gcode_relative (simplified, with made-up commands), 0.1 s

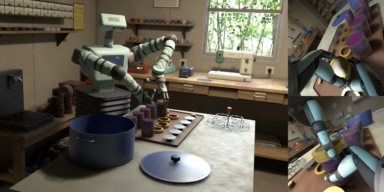R 532 110 44, 79 50 -34, 54 -84 0, 56, tips 13 3 105, 21 70 105, 5 73 105. L 522 106 102, 0 0 -100, -98 22 0, 66, tips 12 -1 105, 20 -79 106, 5 -79 105. Base. Camera 1898 -1202 571, -75 63 -23, 63 77 5

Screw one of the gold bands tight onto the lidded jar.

T1 G91 G1 X0.0 Y0.0 Z0.0 A0.0 B0.0 C0.0 S40.8
T2 G91 G1 X0.2 Y-0.4 Z0.0 A0.0 B0.3 C-5.9 S50.7
